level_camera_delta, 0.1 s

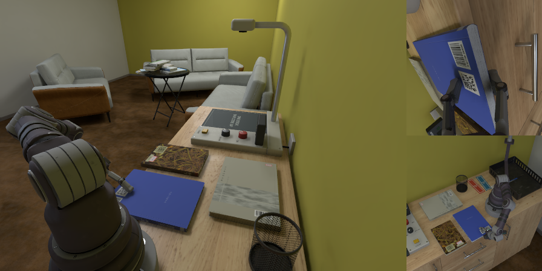R -223 405 426, 70 69 -19, -67 72 18, 40. Camera 1215, 0 47 88, 100 0 0

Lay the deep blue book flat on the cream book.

R498485501501500502491
